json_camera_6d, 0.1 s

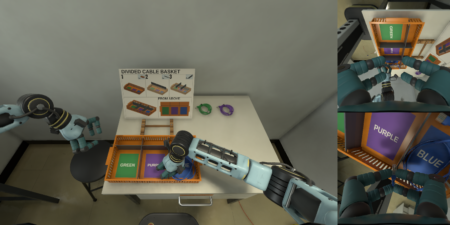R 2 263 651, -20 71 67, 87 -19 46, 3, tips 19 -9 109, 19 10 108, -19 6 110, -19 -7 110. L -272 104 562, 42 56 71, 0 -79 61, 27, tips 19 22 109, 19 -22 109, -19 -22 109, -19 22 109. Base. Head 0 52. Camera 1514, 0 -62 -79
{"right": {"position": [0.002, 0.263, 0.651], "rotation": [-0.452, -0.674, 0.584, 0.869, -0.186, 0.458], "gripper": 0.003, "thumb": [0.019, -0.009, 0.109], "index": [0.019, 0.010, 0.108], "middle": [-0.019, 0.006, 0.110], "ring": [-0.019, -0.007, 0.110]}, "left": {"position": [-0.272, 0.104, 0.562], "rotation": [-0.906, 0.257, 0.336, 0.003, -0.790, 0.613], "gripper": 0.027, "thumb": [0.019, 0.022, 0.109], "index": [0.019, -0.022, 0.109], "middle": [-0.019, -0.022, 0.109], "ring": [-0.019, 0.022, 0.109]}, "base": [0.000, 0.000, 0.000], "head": [-0.001, 0.902]}

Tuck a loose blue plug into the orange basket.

{"right": {"position": [0.004, 0.251, 0.642], "rotation": [-0.390, -0.697, 0.602, 0.908, -0.181, 0.378], "gripper": 0.000, "thumb": [0.019, -0.006, 0.106], "index": [0.019, 0.006, 0.105], "middle": [-0.019, -0.002, 0.105], "ring": [-0.019, 0.001, 0.104]}, "left": {"position": [-0.272, 0.104, 0.562], "rotation": [-0.906, 0.257, 0.336, 0.003, -0.790, 0.613], "gripper": 0.027, "thumb": [0.019, 0.022, 0.109], "index": [0.019, -0.022, 0.109], "middle": [-0.019, -0.022, 0.108], "ring": [-0.019, 0.022, 0.109]}, "base": [0.000, 0.000, 0.000], "head": [-0.002, 0.903]}
